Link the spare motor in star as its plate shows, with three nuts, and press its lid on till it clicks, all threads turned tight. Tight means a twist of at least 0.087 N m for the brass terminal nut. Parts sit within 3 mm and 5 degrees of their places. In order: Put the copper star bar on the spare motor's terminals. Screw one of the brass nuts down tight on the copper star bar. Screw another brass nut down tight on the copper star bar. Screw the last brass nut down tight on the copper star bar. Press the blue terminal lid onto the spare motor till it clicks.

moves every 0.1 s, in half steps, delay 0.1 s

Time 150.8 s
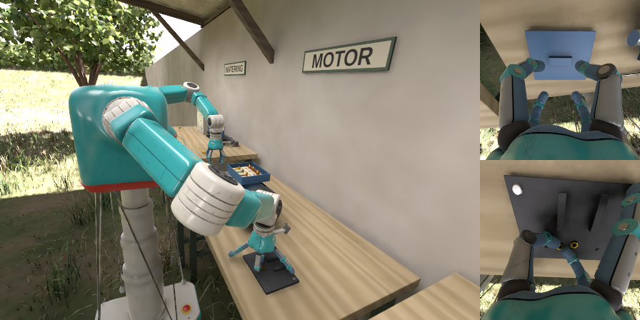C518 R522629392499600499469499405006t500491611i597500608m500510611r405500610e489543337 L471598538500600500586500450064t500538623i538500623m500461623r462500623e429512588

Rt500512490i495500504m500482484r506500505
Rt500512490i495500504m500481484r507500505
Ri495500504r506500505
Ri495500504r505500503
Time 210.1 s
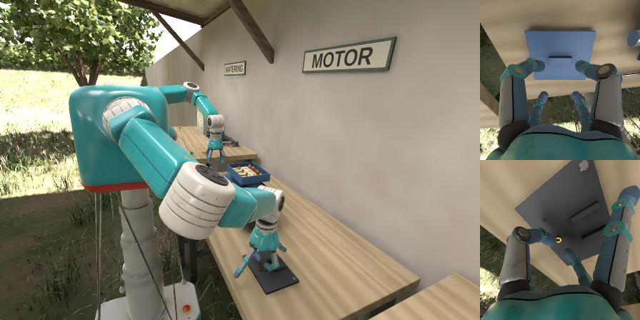C518 R523624388500600500559500419019t500484611i593500612m500516611r405500609e485541333 L471598538500600500586500450064t500538623i538500623m500461623r462500623e429512588

R494506497500496500500
R493514495500492500500
R495520495
R498520498
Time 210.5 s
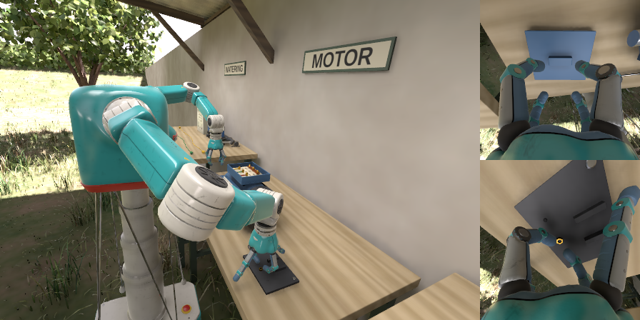C518 R522627387500600500562500421019t500484611i593500612m500516611r405500609e484543333 L471598538500600500586500450064t500538623i538500623m500461623r462500623e429512588

R500516500
R500510500
R498504500
hold
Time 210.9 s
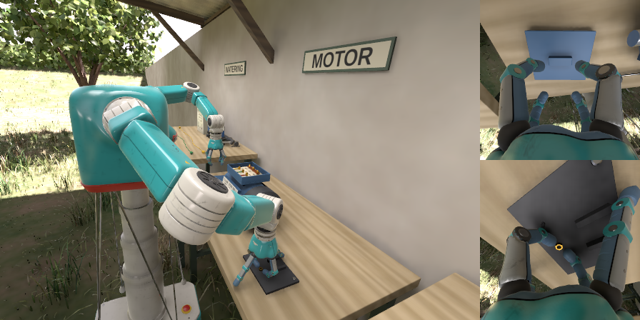C518 R522629387500600500562500421018t500484611i593500612m500516611r405500609e484544334 L471598538500600500586500450064t500538623i538500623m500461623r462500623e429512588

hold
Rt500504501m500496501
hold
Rt500504501m500496501
Rt500504500m500495500
Rt500504500m500495500
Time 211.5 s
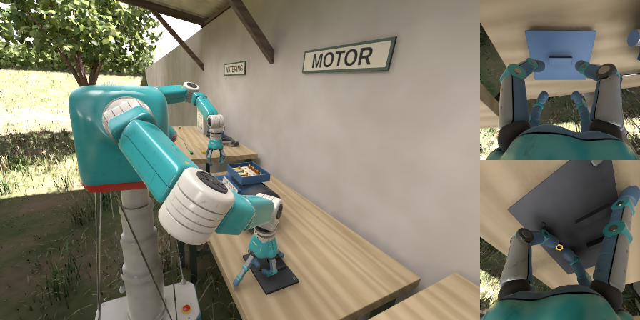C518 R522629387500600500562500421010t500488611i593500612m500512611r405500609e484544334 L471598538500600500586500450064t500538623i538500623m500461623r462500623e429512588

Rt500504500
Rt500502499m500497498
Rt500506495i501500499m500490492r501500501
Rt500510490i499500501m500483485r504500503
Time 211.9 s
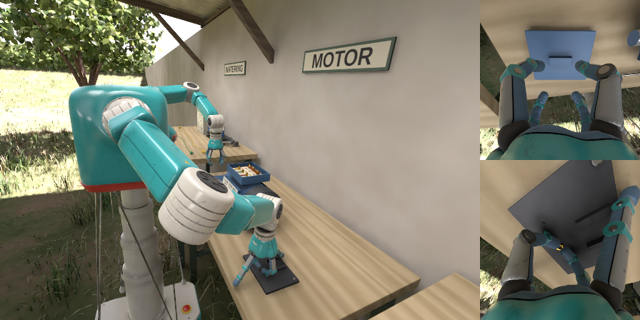C518 R522629387500600500562500421005t500491611i593500612m500510611r405500609e484544334 L471598538500600500586500450064t500538623i538500623m500461623r462500623e429512588

Rt500511490i496500503m500482484r507500505
Rt500512490i495500503m500481484r506500505
Ri495500504r505500504
Ri495500504r506500504
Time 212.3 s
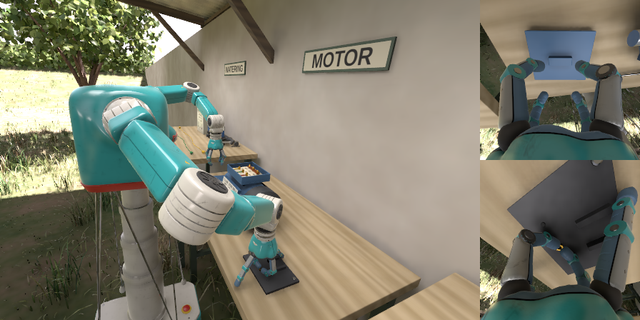C518 R522629387500600500562500421005t500491610i591500613m500510610r410500614e484544334 L471598538500600500586500450064t500538623i538500623m500461623r462500623e429512588

hold
hold
Ri508500493r493500495
Ri509500492r491500493
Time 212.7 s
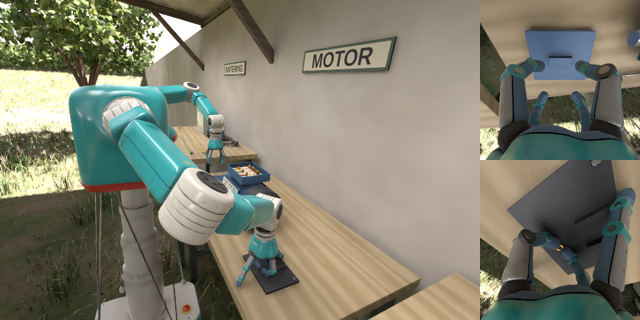C518 R522629387501600500562500421005t500491610i591500613m500510610r415500617e484544334 L471598538500600500586500450064t500538623i538500623m500461623r462500623e429512588

Ri509500491r491500493
Rr493500494
Ri501500499r493500494
hold
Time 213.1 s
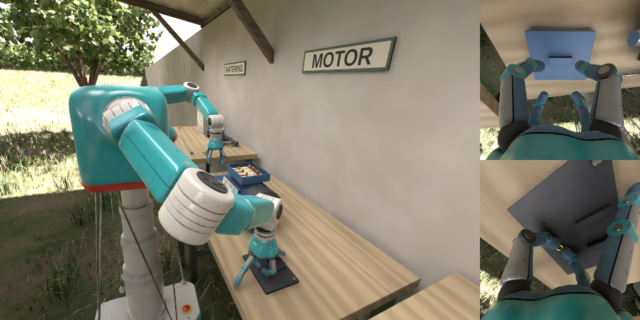C518 R522629387500600500562500421005t500491610i597500608m500509610r405500609e484544334 L471598538500600500586500450064t500538623i538500623m500461623r462500623e429512588

hold
hold
hold
R498494498i501500500
R498484498
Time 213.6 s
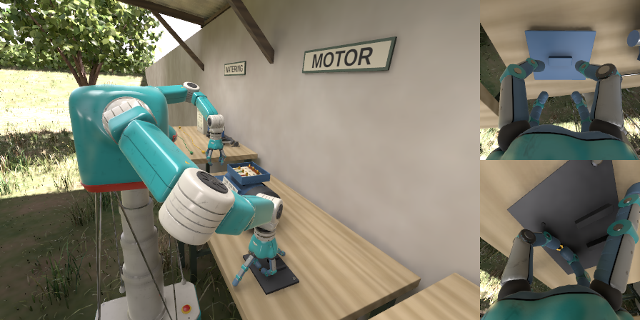C518 R522629387500600500562500421005t500491610i597500608m500509610r402500607e484544334 L471598538500600500586500450064t500538623i538500623m500461623r462500623e429512588

R498464500
R498442500500498500500
R499414504500484500500i499500501
R499392508500468500500
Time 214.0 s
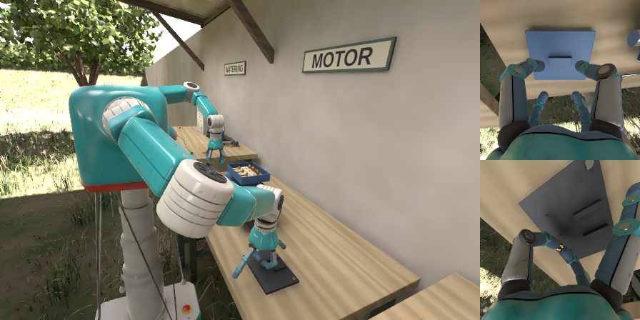C518 R522614388500600500568500427005t500491610i596500608m500509611r402500607e484537332 L471598538500600500586500450064t500538623i538500623m500461623r462500623e429512588

R497384518500454500500
R496386528500446500500
R496392542500440500500
R496398556500436500500
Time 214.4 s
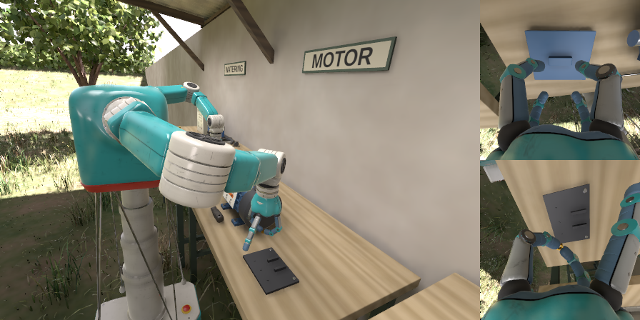C518 R522593394500600500590500456005t500491610i596500609m500509611r402500607e486526332 L471598538500600500586500450064t500538623i538500623m500461623r462500623e429512588

R494412572500434500500
R492424586500432500500
R490440598500430500500
R491454606500430500500
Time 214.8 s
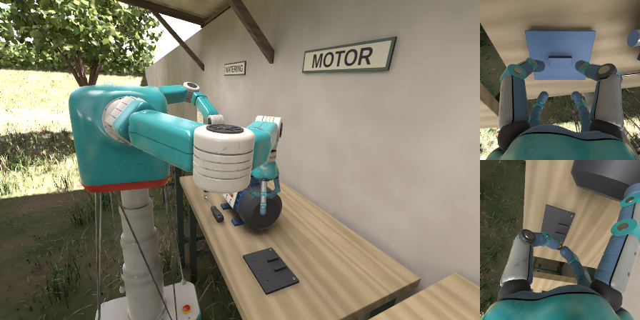C518 R520576412500600500600500506005t500491610i596500609m500509611r402500607e497526343 L471598538500600500586500450064t500538623i538500623m500461623r462500623e429512588

R490470610500430500500
R489482614500430500500
R489492616500432500500
R489496616502434500500
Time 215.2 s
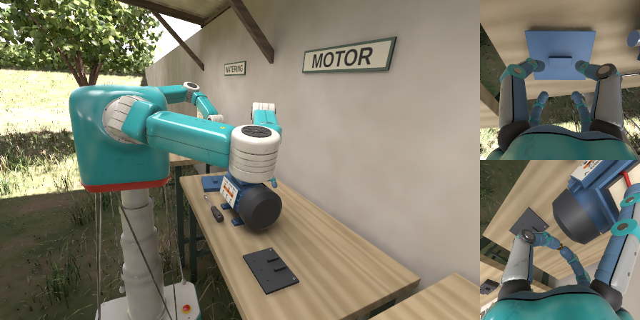C518 R518572437499600500583501556005t500491610i596500609m500509611r402500607e510530367 L471598538500600500586500450064t500538623i538500623m500461623r462500623e429512588

R489500616502436498500
R489502614500440498500
R489502616500444498500
R488506611502450500500
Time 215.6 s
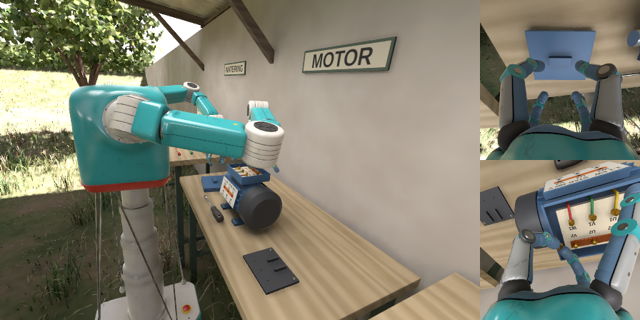C518 R516573463500600500549501587005t500491610i596500609m500509611r402500607e514531392 L471598538500600500586500450064t500538623i538500623m500461623r462500623e429512588

R490510598502466500500
R492514580500484498500
R492514551500494498500
R494514525
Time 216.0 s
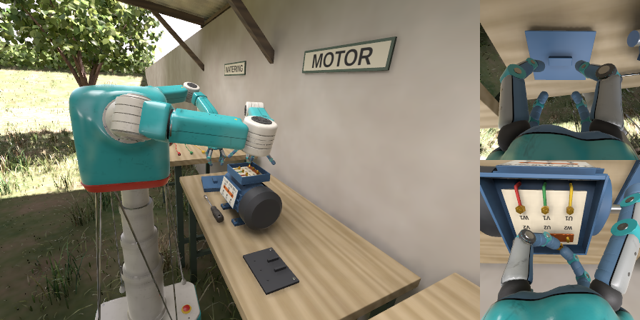C518 R515576481500600499534501594005t500491610i596500609m500509611r402500607e512531409 L471598538500600500586500450064t500538623i538500623m500461623r462500623e429512588

R499508508
hold
hold
hold
hold
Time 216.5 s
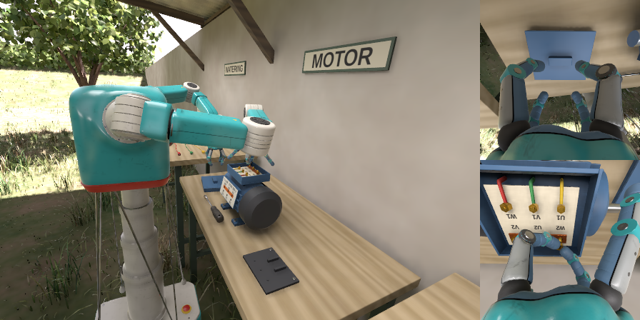C518 R515578482500600500534500594005t500491610i596500609m500509611r402500607e512532410 L471598538500600500586500450064t500538623i538500623m500461623r462500623e429512588

hold
R498496498
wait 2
R498496500
hold
R498496500500498500500
R498500500500484500500
R498502502500472500500
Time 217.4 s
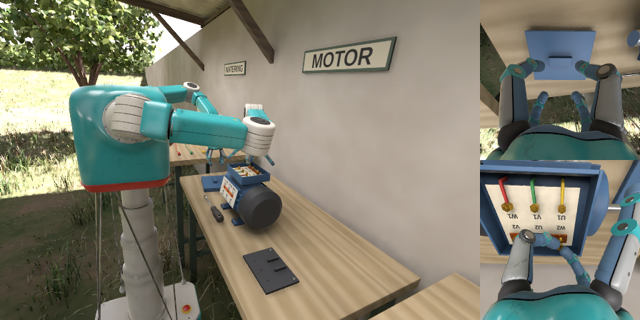C518 R515578482500600500529500596005t500491610i596500609m500509611r402500607e512532410 L471598538500600500586500450064t500538623i538500623m500461623r462500623e429512588

R498504502500476500500
R498504500500486500500
hold
R498502500
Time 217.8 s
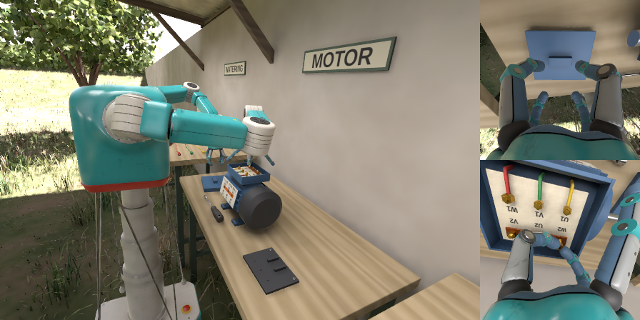C518 R515579482500600500517500599005t500491610i596500609m500509611r402500607e512532410 L471598538500600500586500450064t500538623i538500623m500461623r462500623e429512588

hold
R498500500
hold
hold
R498498500
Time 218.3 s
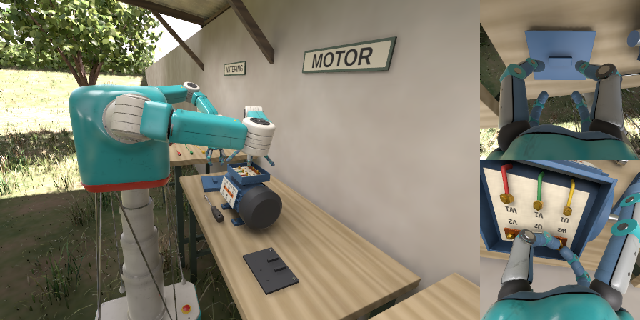C518 R515580482500600500517500598005t500491610i596500609m500509611r402500607e512532410 L471598538500600500586500450064t500538623i538500623m500461623r462500623e429512588

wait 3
R498500500
hold
R498502498
hold
R498500498
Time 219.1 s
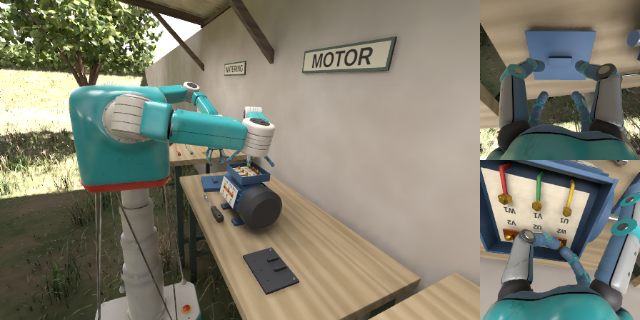C518 R514580482500600500517500598005t500491611i596500609m500509611r402500607e512533410 L471598538500600500586500450064t500538623i538500623m500461623r462500623e429512588

hold
hold
R498500498500546500500
R498498498500592500500
R498498498500608500500
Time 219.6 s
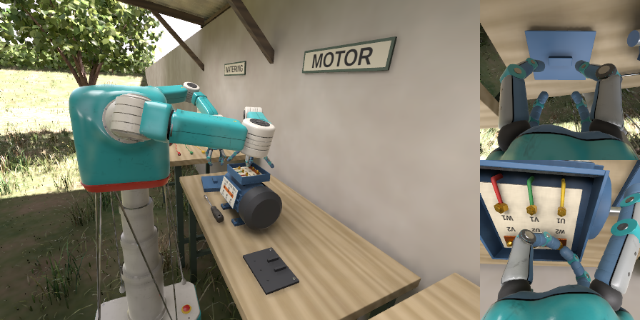C518 R514580482500600500557500582005t500491610i596500609m500509611r402500607e512533410 L471598538500600500586500450064t500538623i538500623m500461623r462500623e429512588

R498498498500608500500e498514502
R498498498500610500500
R498498498500610502500
R498498498500610502500e496518501
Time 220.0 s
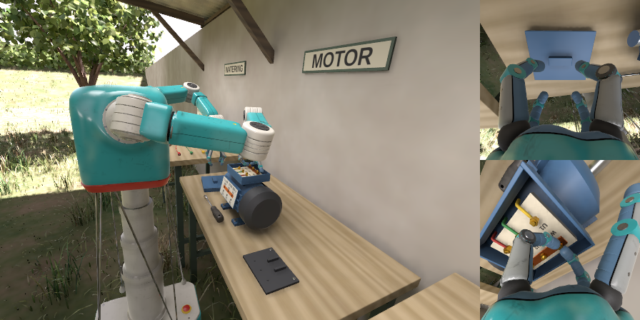C518 R515581482500600500597500524005t500491611i596500609m500509611r402500607e511536410 L471598538500600500586500450064t500538623i538500623m500461623r462500623e429512588

R496498497500610500500
R496498497498610500500e498504500
R496498497498610500500e502492502
R496498497500610500500
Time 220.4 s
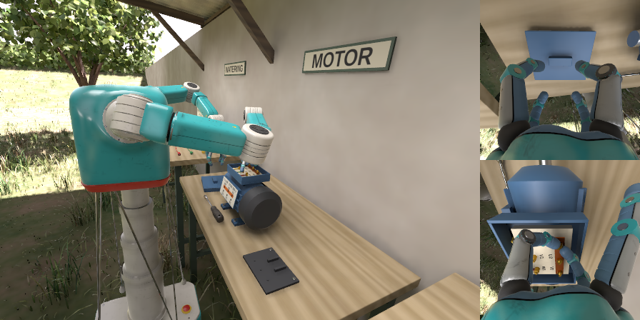C518 R515581482500600500584500445005t500491610i596500609m500509611r402500607e511537410 L471598538500600500586500450064t500538623i538500623m500461623r462500623e429512588

R496498497500610500500
R494498499500608502500e500500502
R494498499500608502500
R494498499500610500500
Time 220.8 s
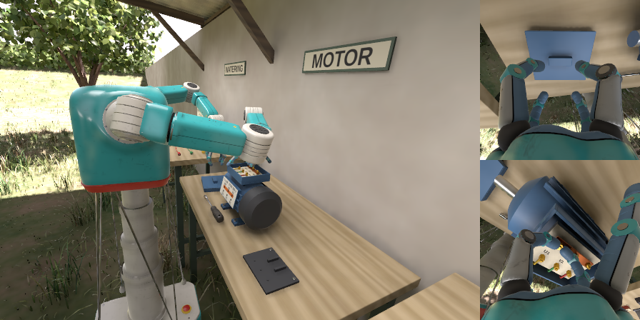C518 R515581482500600500517500401005t500491611i596500609m500509611r402500607e511537410 L471598538500600500586500450064t500538623i538500623m500461623r462500623e429512588

R494498499500610500500
R494498499500608500500e502492500
R494498501500608500500
R496498501500610500500
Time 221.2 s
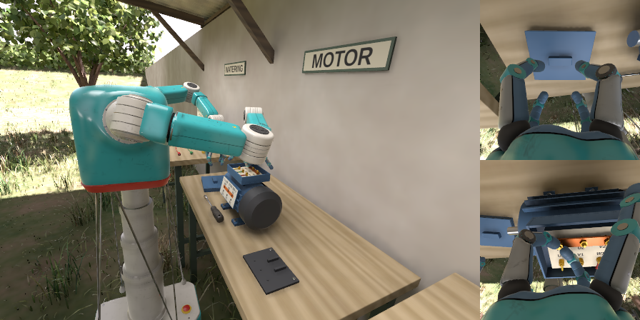C518 R515581482500600500439500421005t500491611i596500609m500509611r402500607e511537410 L471598538500600500586500450064t500538623i538500623m500461623r462500623e429512588

R496498501500610500500
R496498501500610500500e500500502
R496498501502608502500e503490496
R496498501502608500500
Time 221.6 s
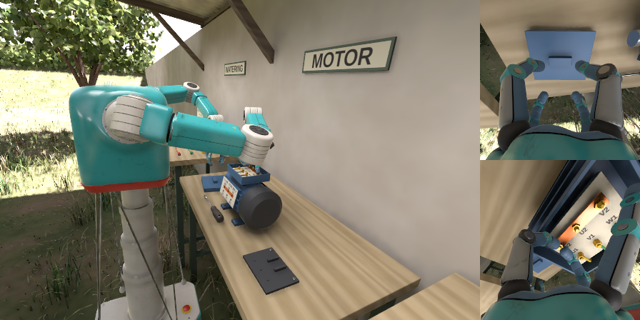C518 R515581482500600500400500491005t500491611i596500609m500509611r402500607e511537410 L471598538500600500586500450064t500538623i538500623m500461623r462500623e429512588

R498498502500608500500
R498498502500598500500
R498498502500584500500e500500500
R498498502500562502500e504484499
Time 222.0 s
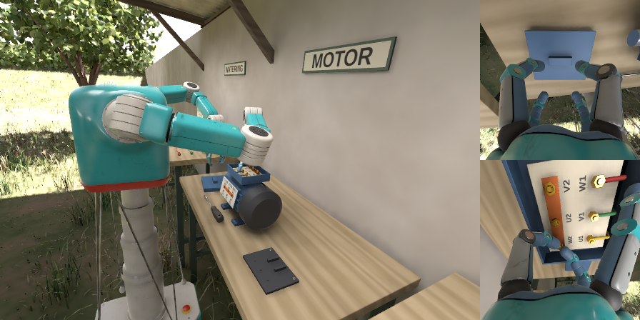C518 R514581482500600500420500560005t500491611i596500609m500509611r402500607e511538410 L471598538500600500586500450064t500538623i538500623m500461623r462500623e429512588

R498498502500540500500
R498498502500520500500
R498498502500506500500
hold
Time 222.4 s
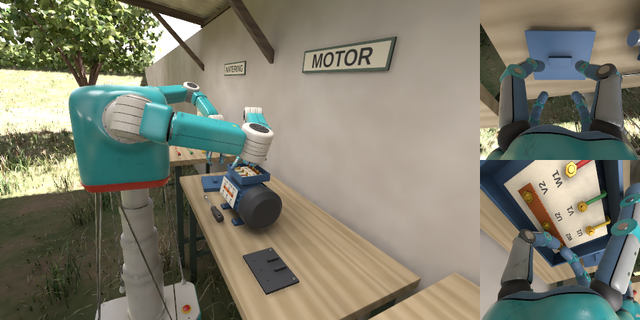C518 R514581482500600500433500574005t500491611i596500609m500509611r402500607e511537410 L471598538500600500586500450064t500538623i538500623m500461623r462500623e429512588

hold
Rt500506495m500490492
R498496502500496500500t500501500m500499500
R498494502500482500500t500498500m500501500
R498492500500462500500t500497500m500503500
R498490500500432500500t500497499m500504500
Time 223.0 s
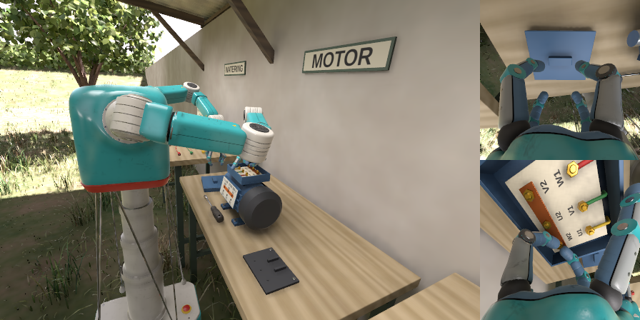C518 R514580482500600500427500568006t500489611i596500609m500509610r402500607e511536410 L471598538500600500586500450064t500538623i538500623m500461623r462500623e429512588

R500490498500404498500t500498500
R500494498500390498500r501500501
R498496498500388500500t500499501m500502501
R498498500500388500500i501500500
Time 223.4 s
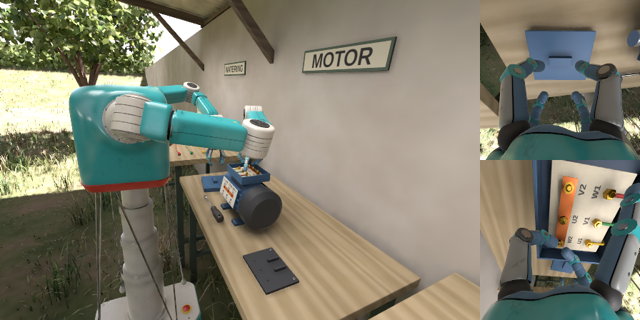C518 R514579482500600499400500492012t500487611i596500609m500513611r403500607e512532410 L471598538500600500586500450064t500538623i538500623m500461623r462500623e429512588

R498498500500388500500r501500501
R498496500502386500500
R498496498502388500500
R498498498500388498500i501500499
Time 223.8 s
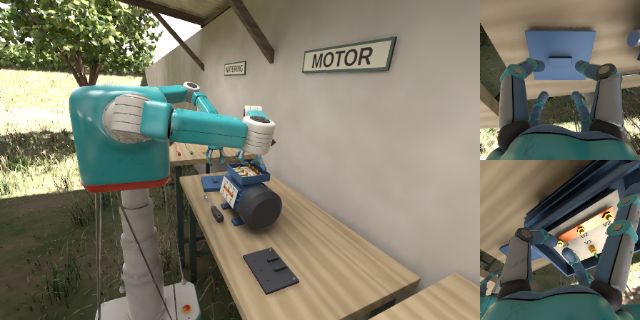C518 R514579482500600500432500427014t500486611i595500609m500514611r403500608e512530410 L471598538500600500586500450064t500538623i538500623m500461623r462500623e429512588

R498498500500388498500
R498496500500388500500
R498496500500388500500
R498498500500388500500
